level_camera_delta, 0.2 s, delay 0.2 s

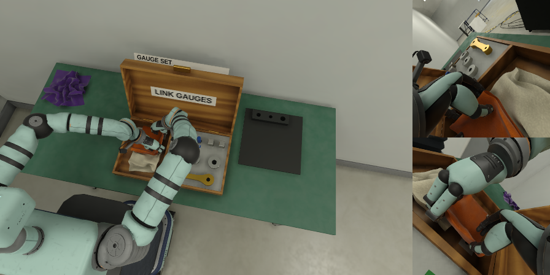R -218 1060 433, 0 100 0, -98 0 19, 24, tips 13 21 105, 17 58 105, 4 58 105. L -235 1060 346, 0 100 0, -98 0 19, 25, tips 13 -20 104, 18 -58 105, 3 -58 105. Base. Camera 1107, 0 93 36, 100 0 0

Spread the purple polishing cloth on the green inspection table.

R506490499500500500499t500500500i500500500m500500500 L506490499500500500499t500501500i500500500m500500500
